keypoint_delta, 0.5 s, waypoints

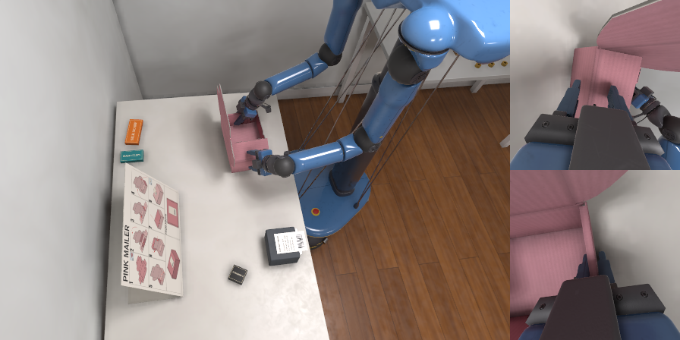R -9 1374 1047, -47 88 -5, -23 -7 97, 16. L 57 1298 794, -48 69 53, -16 -67 73, 53. Base. Camera 2180, 5 87 50, 100 -5 0

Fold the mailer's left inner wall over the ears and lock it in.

R498516496497500515500499502 L497507564487552443495512409 B500500500
